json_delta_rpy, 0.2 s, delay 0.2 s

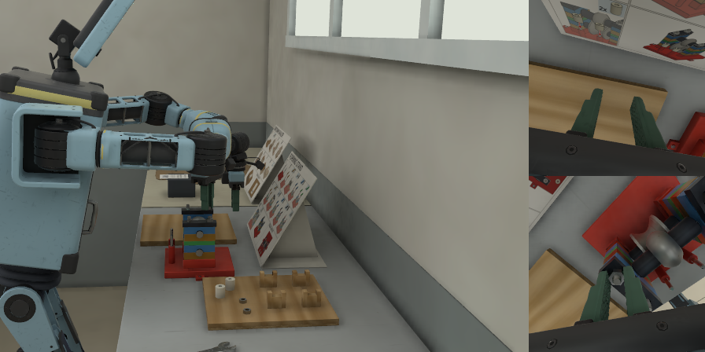R 415 31 162, 0 -1 -100, -62 -78 0, 18. L 546 226 100, 1 0 -100, -14 -99 0, 35. Base. Camera 70 -1742 648, 27 94 -22, 96 -27 3

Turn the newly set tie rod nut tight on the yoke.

{"right": {"rotation": {"roll": 0.1, "pitch": 0.0, "yaw": -0.6}, "grip": 0.26}}
